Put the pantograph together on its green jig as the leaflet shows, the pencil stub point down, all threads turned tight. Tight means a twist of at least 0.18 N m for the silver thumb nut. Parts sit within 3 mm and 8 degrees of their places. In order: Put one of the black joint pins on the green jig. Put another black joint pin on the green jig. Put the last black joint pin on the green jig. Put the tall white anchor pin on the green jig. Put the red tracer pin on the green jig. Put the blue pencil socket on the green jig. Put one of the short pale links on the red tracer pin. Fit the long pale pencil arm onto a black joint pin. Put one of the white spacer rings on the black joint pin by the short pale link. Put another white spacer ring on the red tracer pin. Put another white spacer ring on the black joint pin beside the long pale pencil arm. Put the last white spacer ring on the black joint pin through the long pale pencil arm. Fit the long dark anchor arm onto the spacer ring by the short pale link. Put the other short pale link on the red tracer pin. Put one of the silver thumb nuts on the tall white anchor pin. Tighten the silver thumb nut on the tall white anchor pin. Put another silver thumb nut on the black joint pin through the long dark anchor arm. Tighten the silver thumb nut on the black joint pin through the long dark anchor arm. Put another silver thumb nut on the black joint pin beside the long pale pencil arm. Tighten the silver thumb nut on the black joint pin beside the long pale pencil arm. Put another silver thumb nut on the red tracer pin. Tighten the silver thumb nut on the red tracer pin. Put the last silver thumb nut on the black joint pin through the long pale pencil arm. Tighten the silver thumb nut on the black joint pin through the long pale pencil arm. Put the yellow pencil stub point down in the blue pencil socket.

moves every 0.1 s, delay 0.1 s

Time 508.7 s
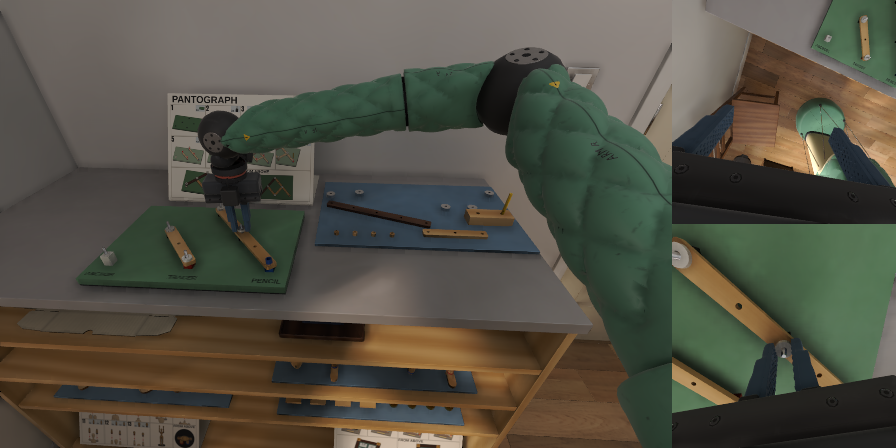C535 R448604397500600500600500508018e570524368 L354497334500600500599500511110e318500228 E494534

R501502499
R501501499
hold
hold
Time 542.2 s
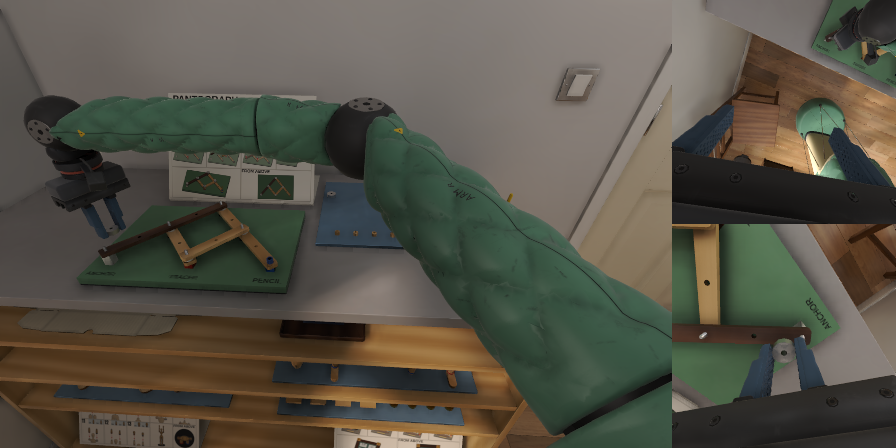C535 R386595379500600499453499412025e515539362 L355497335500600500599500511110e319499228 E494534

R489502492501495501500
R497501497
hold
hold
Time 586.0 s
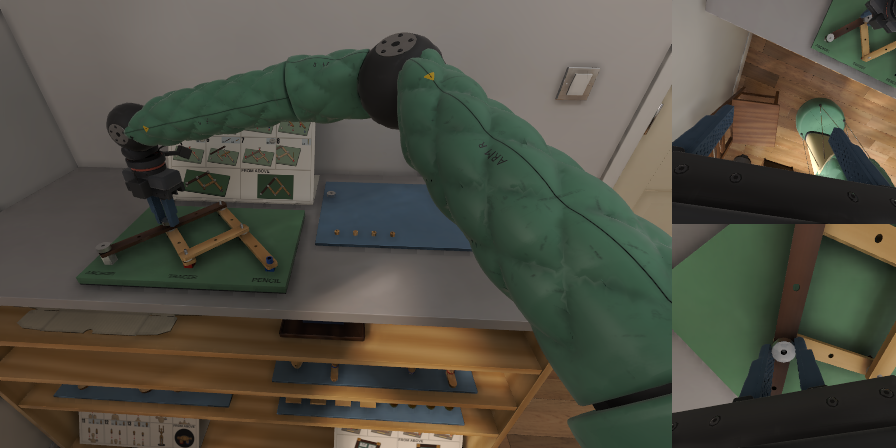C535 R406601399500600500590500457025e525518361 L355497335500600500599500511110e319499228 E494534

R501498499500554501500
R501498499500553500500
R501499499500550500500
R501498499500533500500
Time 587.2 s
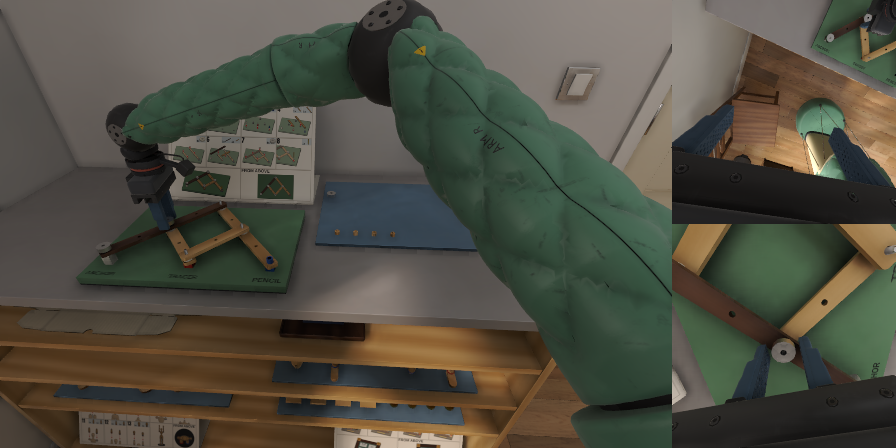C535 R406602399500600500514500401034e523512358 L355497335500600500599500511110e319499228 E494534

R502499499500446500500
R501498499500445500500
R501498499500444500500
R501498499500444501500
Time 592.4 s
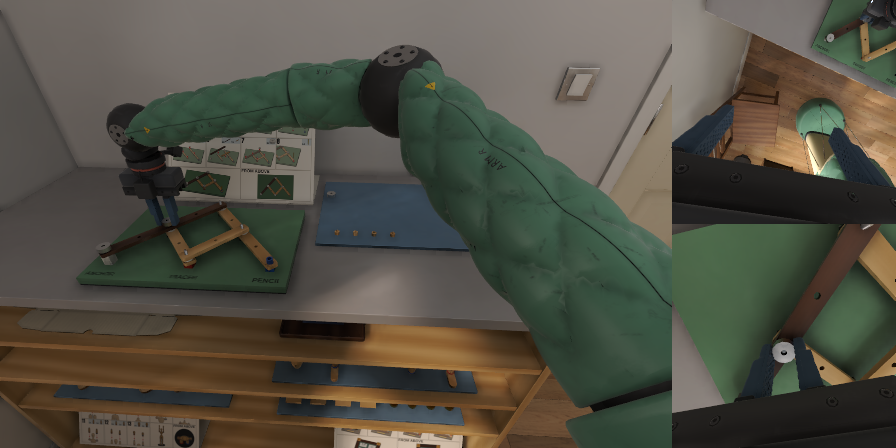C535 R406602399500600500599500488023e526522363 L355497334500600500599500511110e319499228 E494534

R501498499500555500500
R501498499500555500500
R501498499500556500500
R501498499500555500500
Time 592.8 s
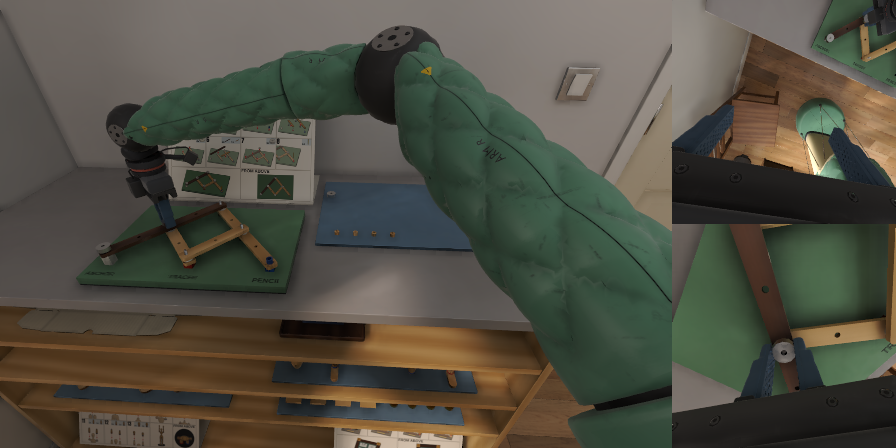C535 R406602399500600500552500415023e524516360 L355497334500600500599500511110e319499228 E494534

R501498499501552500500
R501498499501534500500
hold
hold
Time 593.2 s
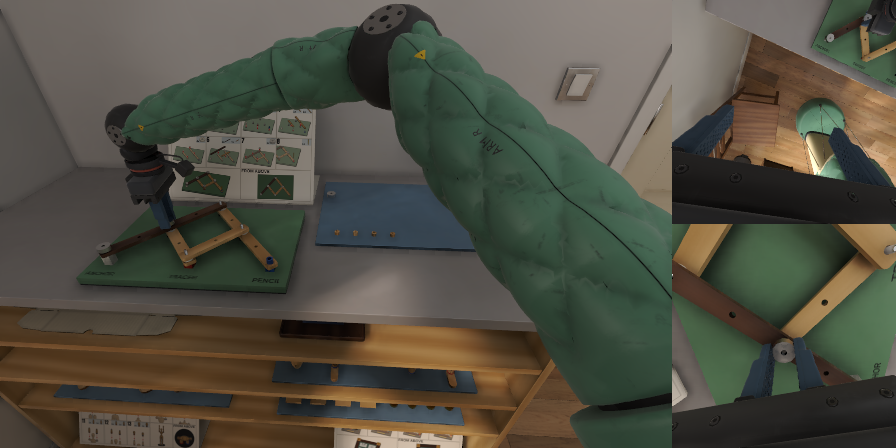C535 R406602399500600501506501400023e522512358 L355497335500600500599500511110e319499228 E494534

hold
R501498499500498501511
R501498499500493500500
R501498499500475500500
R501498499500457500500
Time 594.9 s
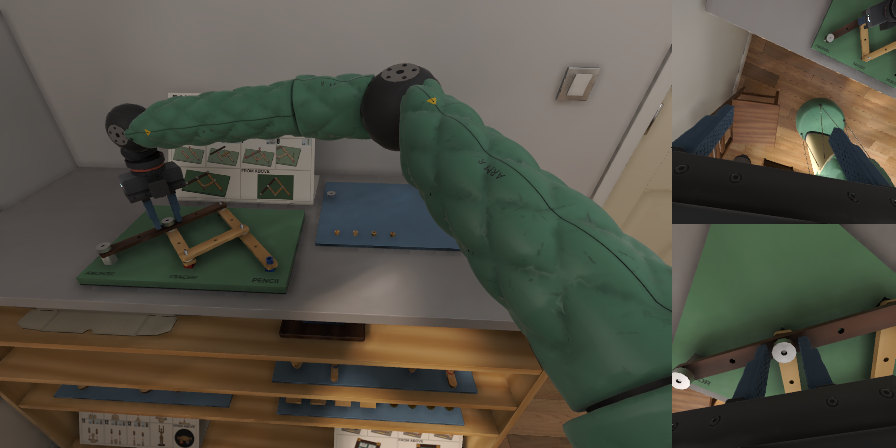C535 R406602399500600500568500573034e527528364 L355497334500600500599500511110e319499228 E494534

R502498499500446500500
R501498499500445500500
R501498499500445500500
R501499499500444500500
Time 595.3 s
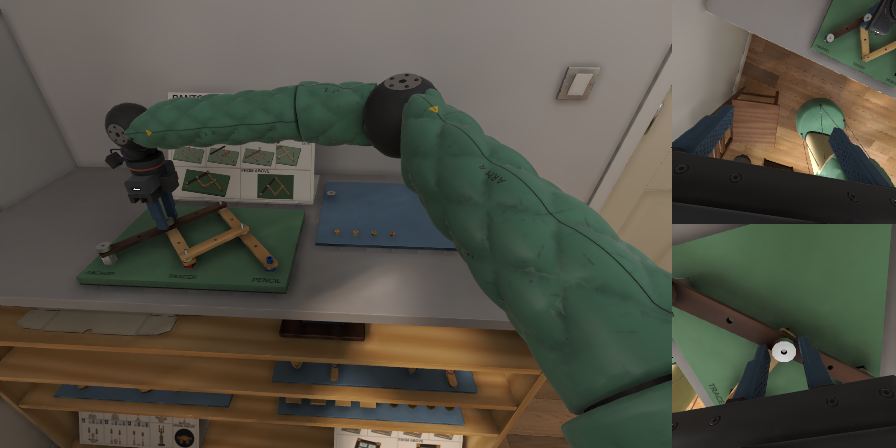C535 R406601399501600500495500600034e528532365 L355497334500600500599500511110e319499228 E494534

R501499499500445500500
R501498499500444500500
R501498499500445500500e492511500
R502499499500444499500
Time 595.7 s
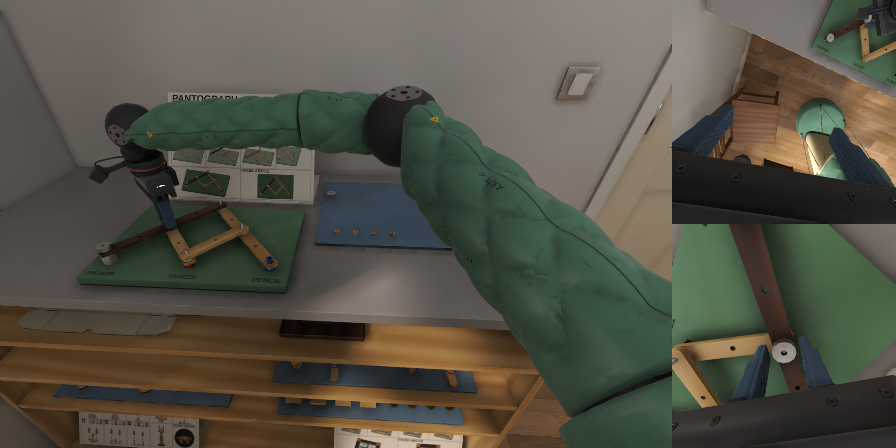C535 R406601399500600501418500558034e529536366 L355497334500600500599500511110e319499228 E494534

R501498499500445499500
R501498499500445500500
R501498499500444500500
R502499499500448500500
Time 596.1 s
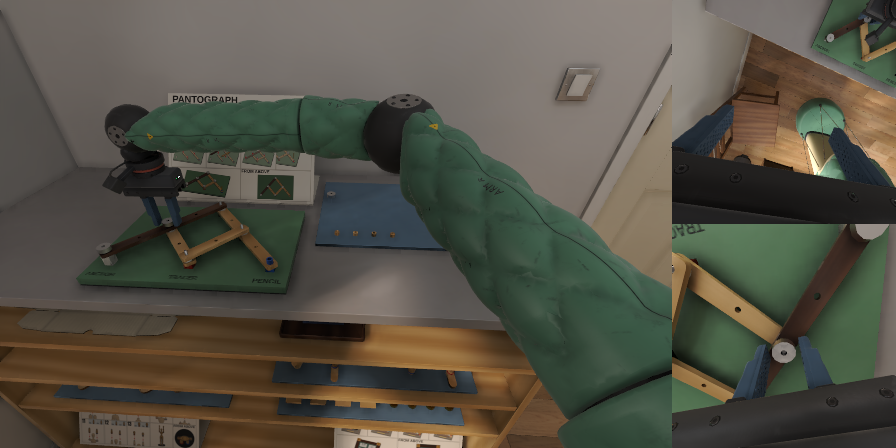C535 R406602399500600501400500492034e529539367 L355498334500600500599500511110e319500228 E494534

R501499499500467500500
R501498499500487500500
hold
hold
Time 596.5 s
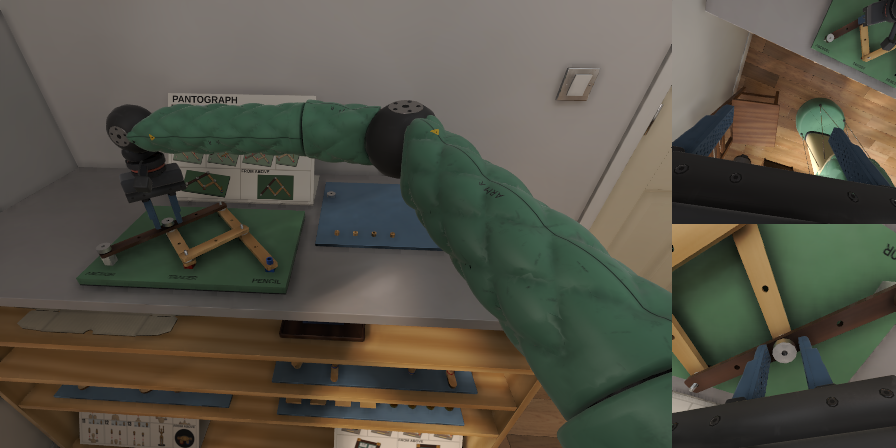C535 R406602399500600501416500445034e530541367 L355498334500600500599500511110e319500228 E494534

R501498499500502500466
R501498499500507500500
R501498499500525500500
R501499499500544500500
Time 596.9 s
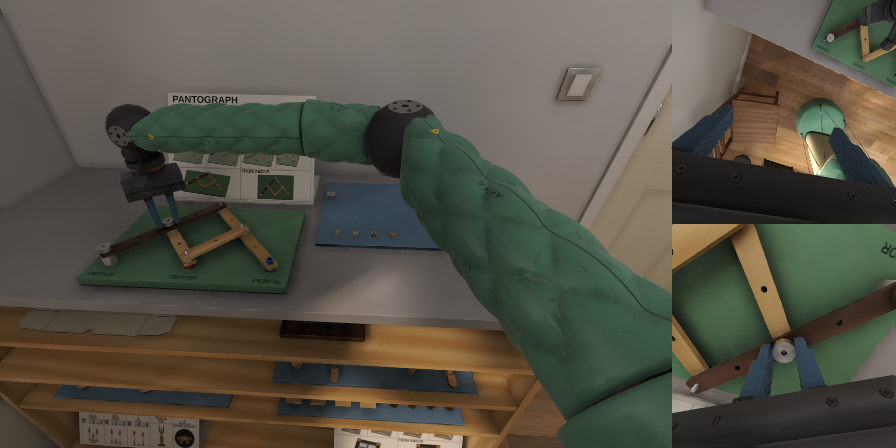C535 R406602399500600501414501449025e530540367 L355498334500600500599500511110e319500228 E494534

R501499499500553501500e492496497
R501499499500555501500
R501499499500556500500
R501499499500555500500
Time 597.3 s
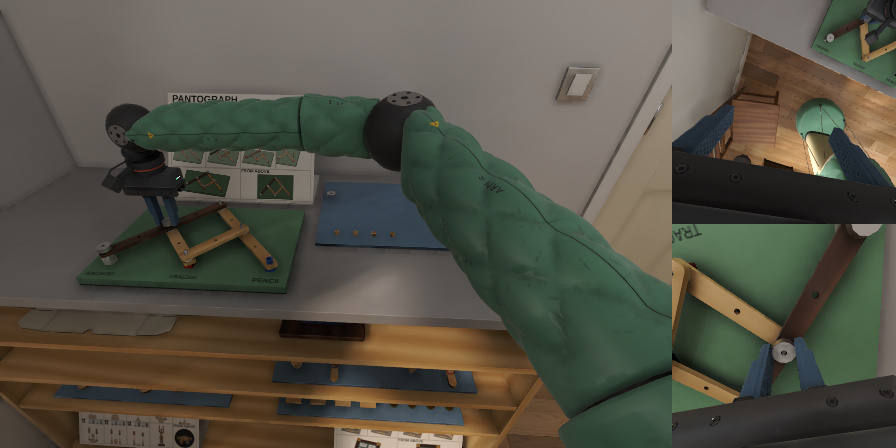C535 R406602399500600500401500516025e529537366 L355497334500600500599500511110e319499228 E494534

R501499499500555500500
R502499499501555501500
R501499499501556501500
R501499499500556500500
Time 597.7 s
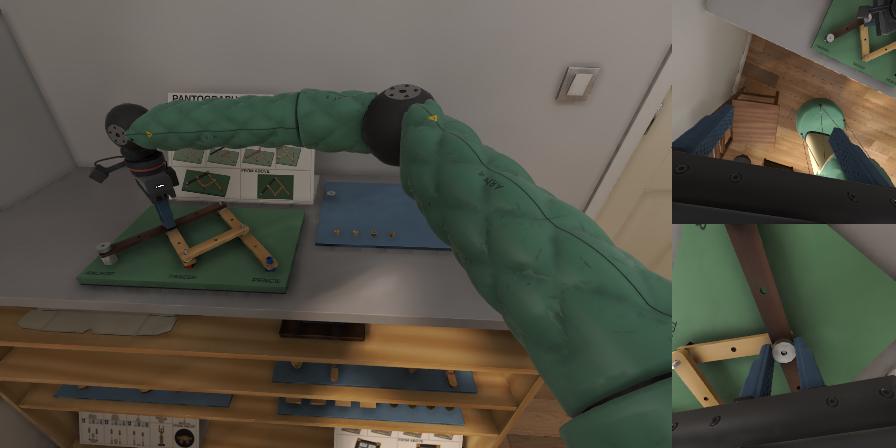C535 R406602399500600500442500581025e529535366 L355497335500600500599500511110e319499228 E494534

R501499499500555500500
R501499499500555500500
R502499499500555501500e491495497
R502499499500555500500
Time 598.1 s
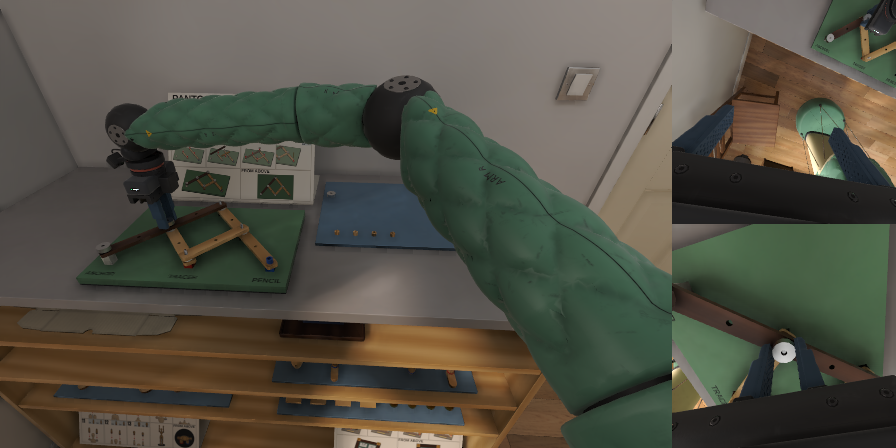C535 R406602399500600500519500598025e528532365 L355497335500600500599500511110e319499228 E494534

R501499499501556500500
R501499499501557500500
R501499499500555500500
R501499499500555500500
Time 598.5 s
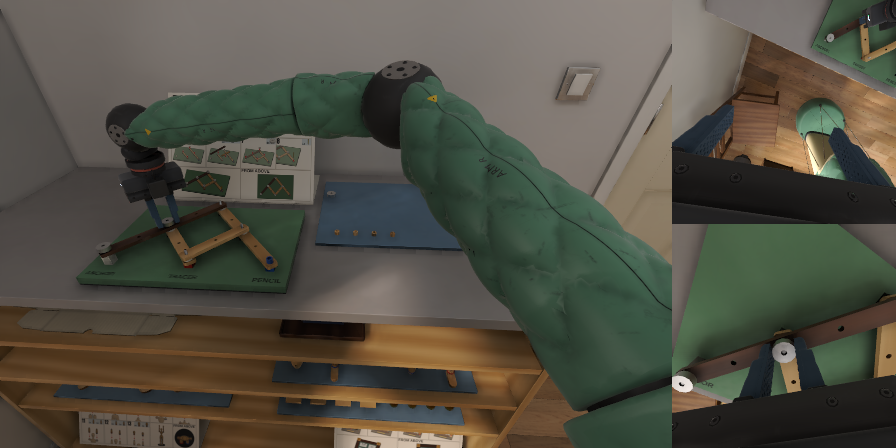C535 R406602399500600500583500555025e528527364 L355497335500600500599500511110e319499228 E494534

R501499499500555500500
R501499499500557500500
R501499499500556500500
R501499499501555500500e487490493
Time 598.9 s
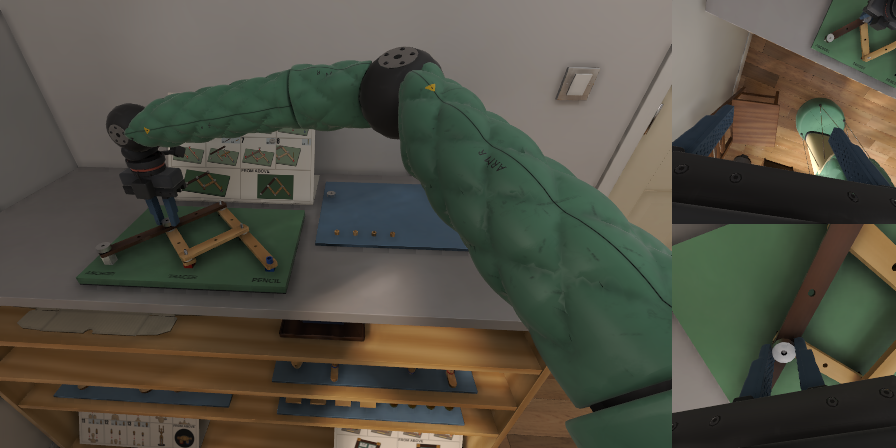C535 R406602399500600500598500478025e526522363 L355497335500600500599500511110e319499228 E494534

R501499499501556500500
R501499499500556500500
R501499499500555501500
R501499499500553501500
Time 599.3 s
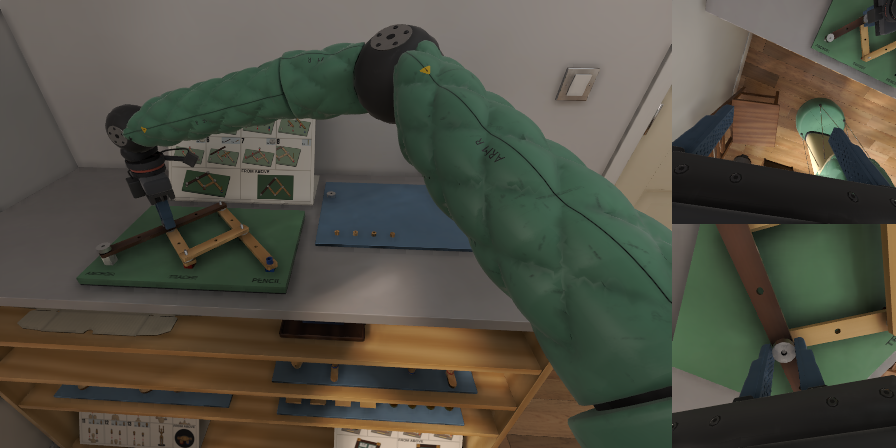C535 R406602399500600500554500416025e524516360 L355497335500600500599500511110e319500228 E494534

R501499499500534500500
hold
hold
hold
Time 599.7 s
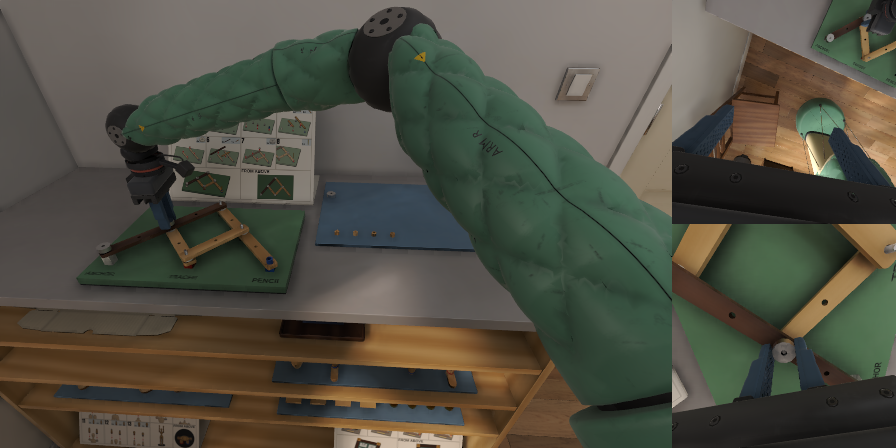C535 R406602399500600500506500400025e522512358 L355497335500600500599500511110e319499228 E494534

R501499499500498501510
R501499499500493501509
R501499499500474500500
R501498499500456500500
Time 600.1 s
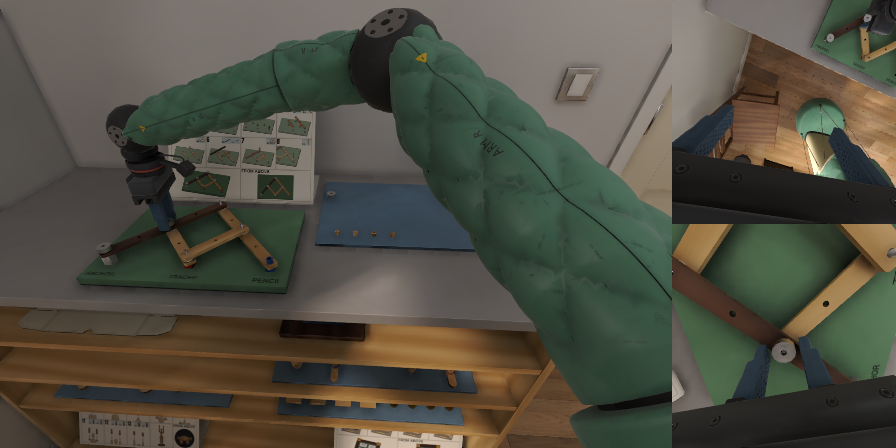C535 R406602399500600500513500401034e523513358 L355497335500600500599500511110e319499228 E494534

R502498499500446500500
R502498499500444500500
R501498499500444500500
R501498499500443500500
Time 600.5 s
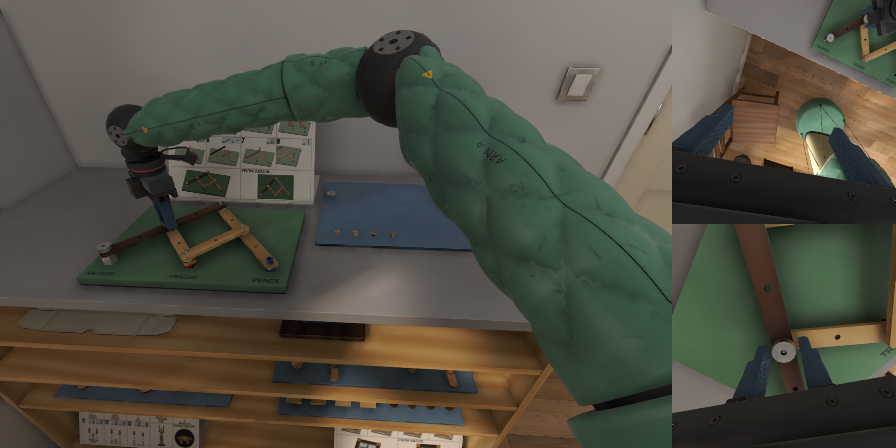C535 R406602399500600500578500438034e525518361 L355497335500600500599500511110e319499228 E494534

R501498499500444500500
R502499499500445500500
R501498499500444500500
R501499499500444500500e494517502
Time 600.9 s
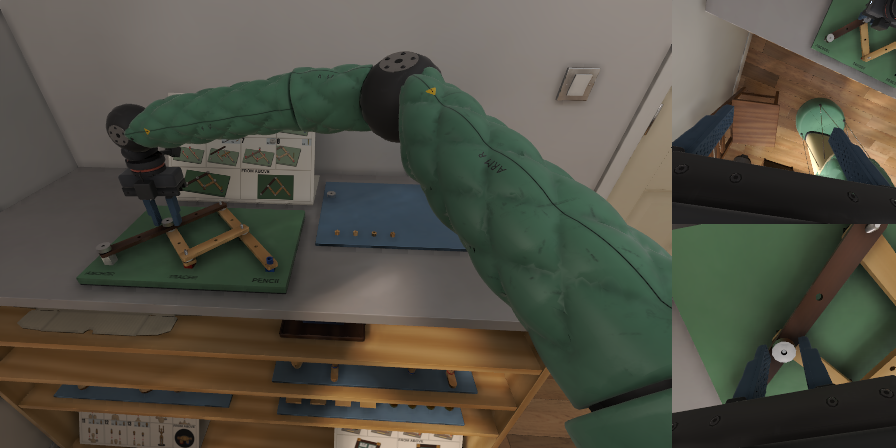C535 R406602399500600500597500523034e527526364 L355497334500600500599500511110e319499228 E494534

R501499499500445500500
R501498499500444500500
R501498499500444500500
R502498499499444500500
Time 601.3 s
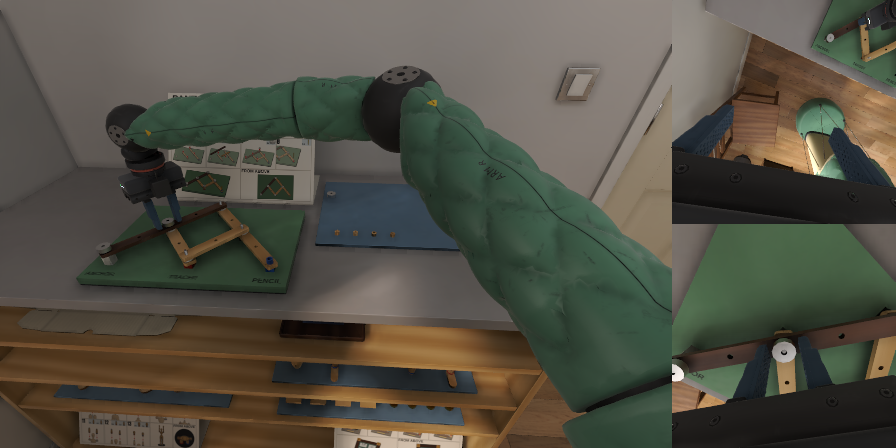C535 R406602399500600500560500580034e528529364 L355497334500600500599500511110e319499228 E494534

R501498499500445500500
R501498499500445500500
R501499498500443500500
R502498499500445500500e492511500
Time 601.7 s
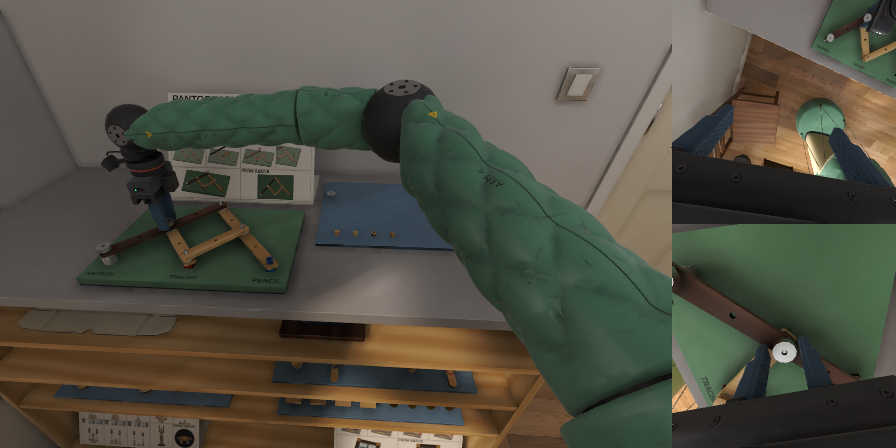C535 R406602399501600500474500597034e528534366 L355497334500600500599500511110e319499228 E494534

R502498499500444500500
R501498500500445500500
R501499499500445500500
R501499499500444500500
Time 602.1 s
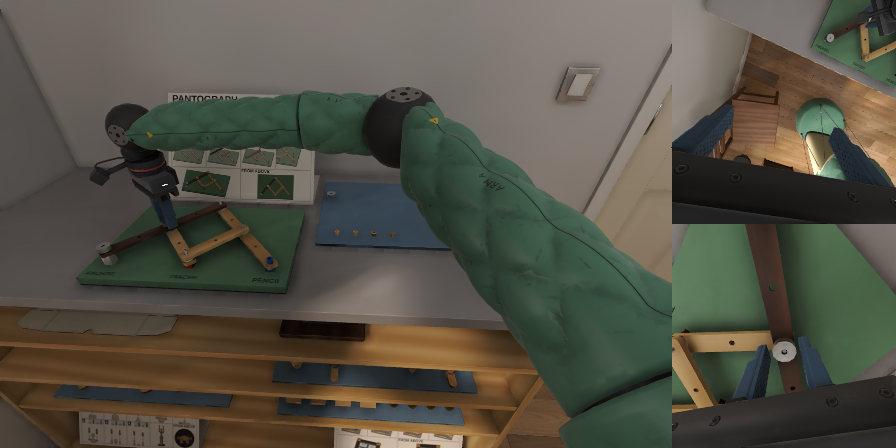C535 R406602399501600500418500558034e529536366 L355497334500600500599500511110e319499228 E494534

R501498499500444500500
R501498499500444500500
R501498499500445499500
R501499499500447499500
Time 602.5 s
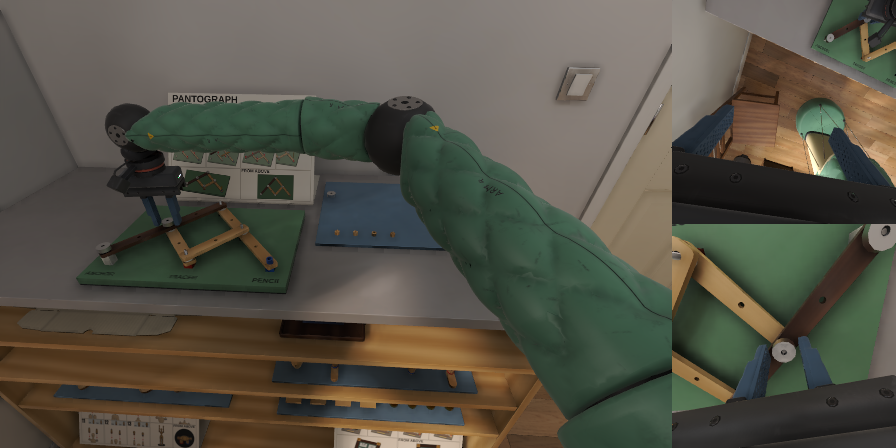C535 R406602399500600501402500481034e529539367 L355497334500600500599500511110e319499228 E494534

R501498499500467500500
hold
R501498499500498500500
R501498499
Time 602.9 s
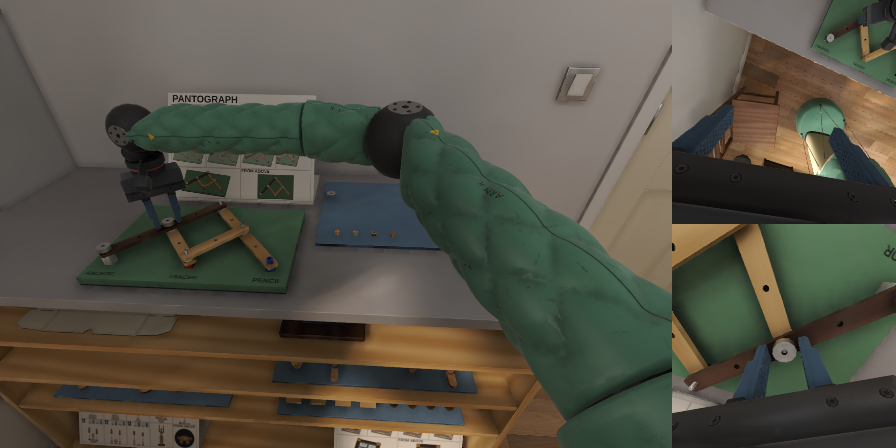C535 R406602399500600501417501445034e530541367 L355497334500600500599500511110e319499228 E494534

hold
R501498499500501500466
R501498499500502500500
R501498499500507500500
R502498499500524500500
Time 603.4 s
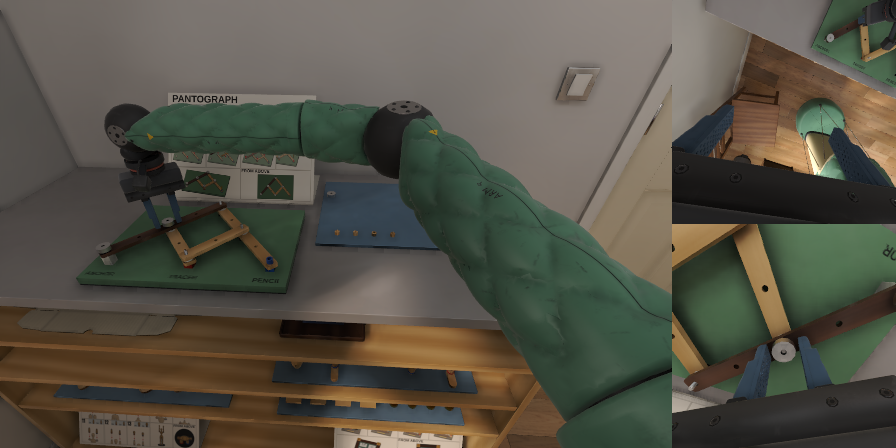C535 R406602399501600501416501446025e529541367 L355497334500600500599500511110e319499228 E494534

R502499499500541501500e492498498
R501499499501551501500
R501498499501553500500
R501498499500553500500
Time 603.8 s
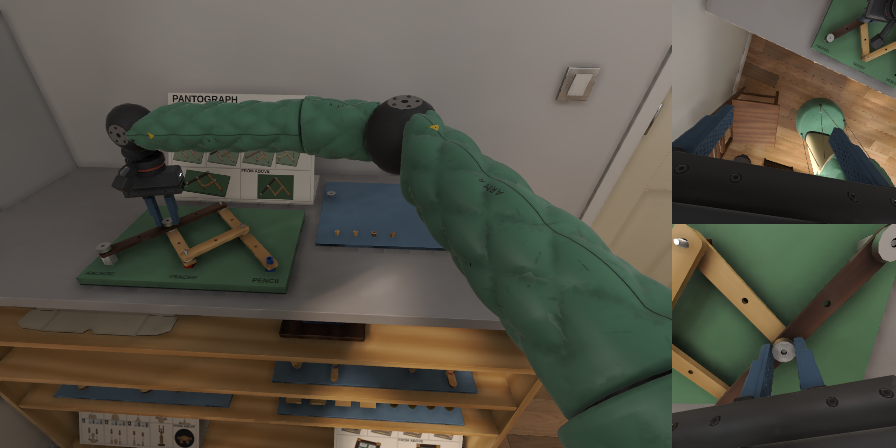C535 R406602399500600500400500492024e529538367 L355497334500600500599500511110e319499228 E494534

R501499499500552500500
R502499499500553500500
R501499499501552500500
R501499499501552501500
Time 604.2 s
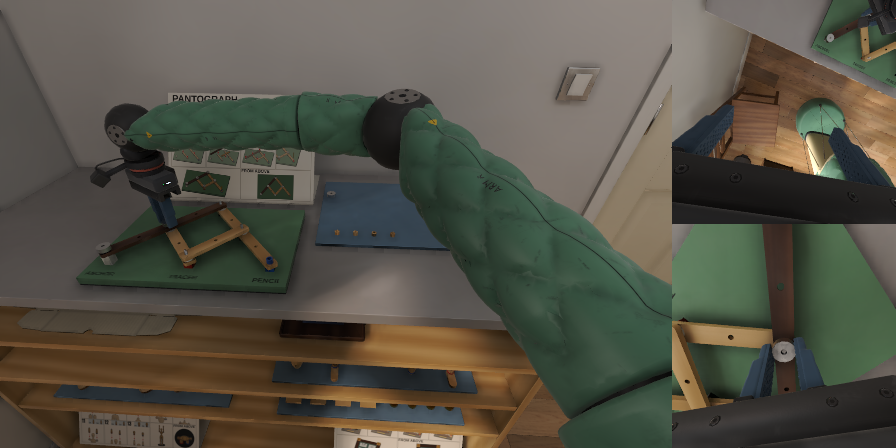C535 R406602399501600500423501563024e529536366 L355497335500600500599500511110e319499228 E494534

R501499499501553501500
R501499499500553501500e491497497
R501499499500553500500
R501499499500553500500
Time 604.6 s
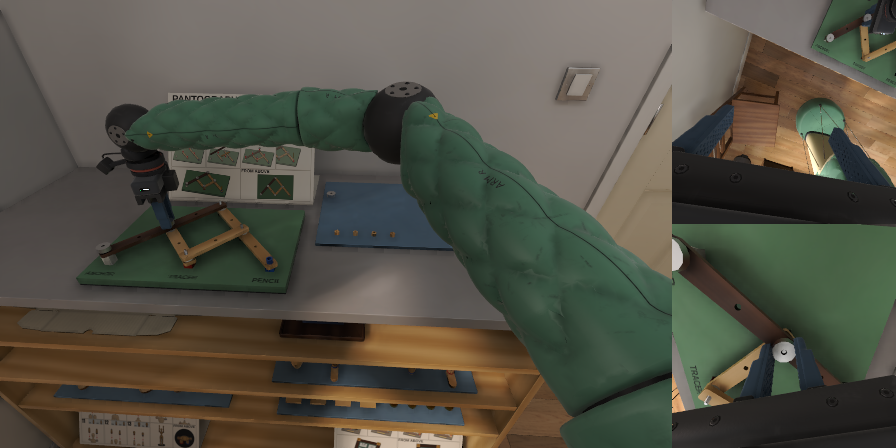C535 R406602399500600500487500599024e528533366 L355497335500600500599500511110e319499228 E494534

R501498499500553500500
R501498499500553500500
R501498499501553500500
R501499499501553500500
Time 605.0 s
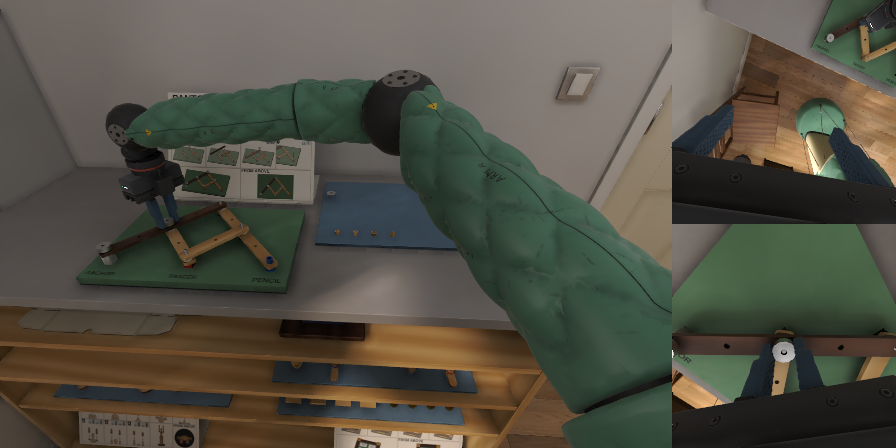C535 R406602399500600500566500575023e528529364 L355497335500600500599500511110e319499228 E494534

R501499499501552500500
R501499499501552500500e490493495
R501499499501550500500
R501499499501541500500
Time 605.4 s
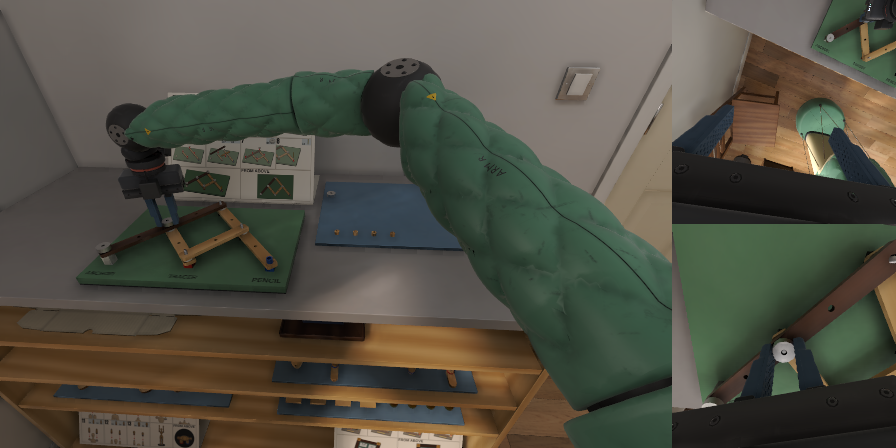C535 R406602399500600500599500510023e527524363 L355497335500600500599500511110e319499228 E494534

R501499499500529500500
R501499499500522500500
R501499499500519500500
R501499499500515500500
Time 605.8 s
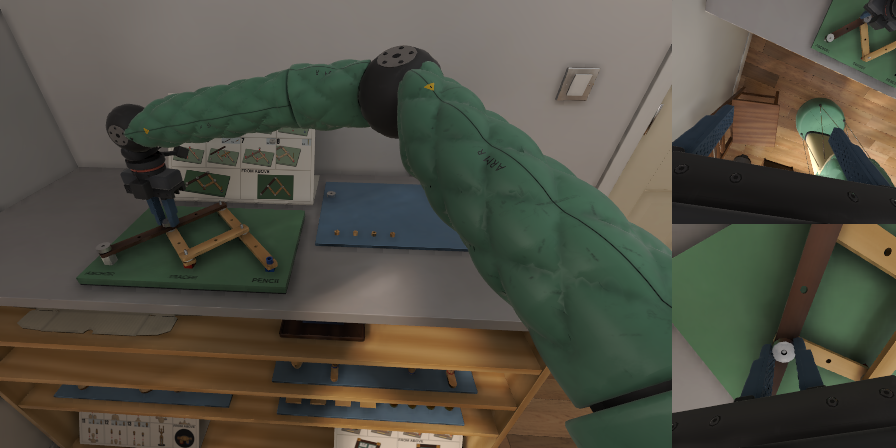C535 R406602399500600500596500473023e526522363 L355497335500600500599500511110e319499228 E494534

R501499499500510500500
R501499499501508500500
R501499499501508500500
R501499499500508500500
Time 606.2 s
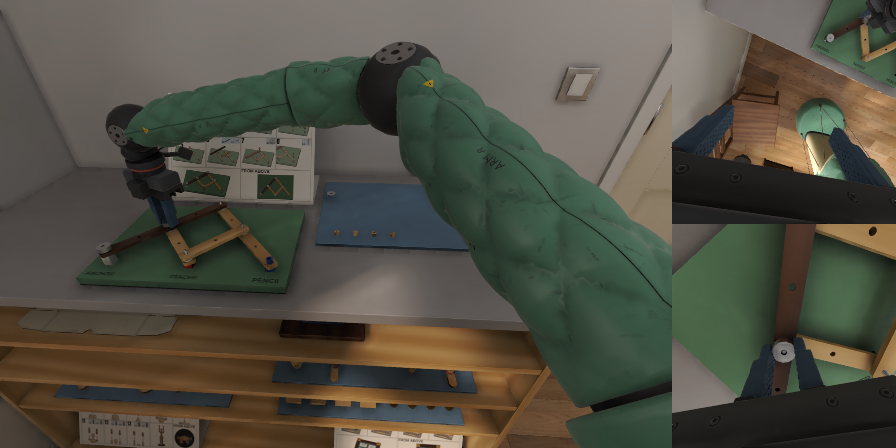C535 R406602399500600500591500459023e526521362 L355497335500600500599500511110e319499228 E494534

R501498499500499500500
hold
hold
hold
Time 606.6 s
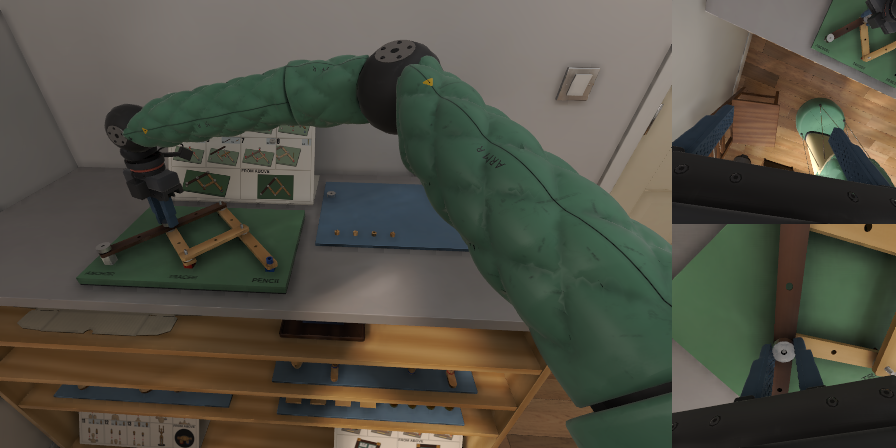C535 R406602399501600501590500456023e526521362 L355497334500600500599500511110e319499228 E494534

hold
R501498499500502500500
R501498499500504500500
R501498499500509500500
R501498499500514501500
R501498499500516501500
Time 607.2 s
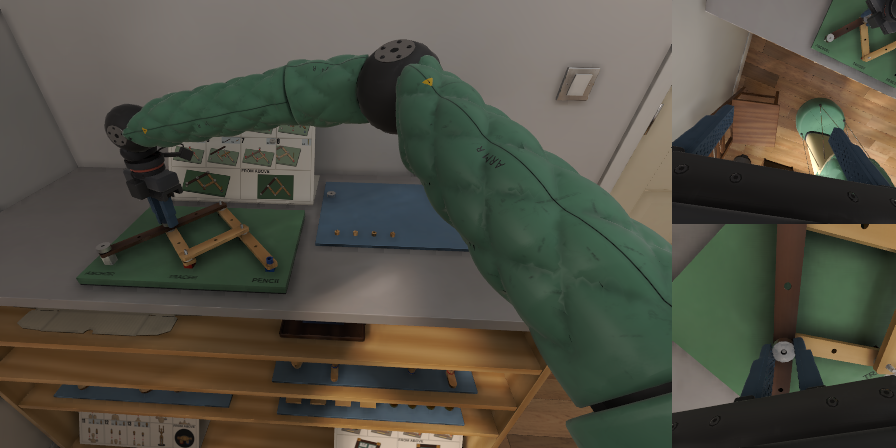C535 R406602399501600500586499450023e525520362 L355497334500600500599500511110e319499228 E494534

R502498499501515500500
R501498499501510500500
R501498499500505500500
hold
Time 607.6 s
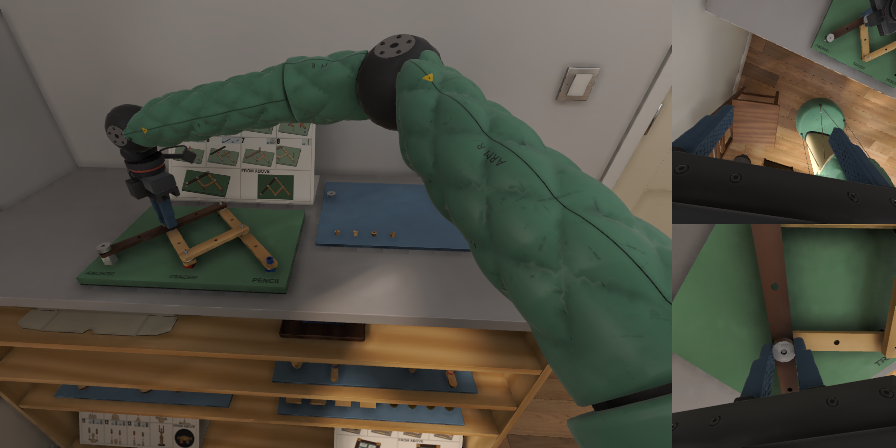C535 R406602399501600501578500437023e525519361 L355497334500600500599500511110e319499228 E494534

hold
R501498499500502500515
hold
hold
hold
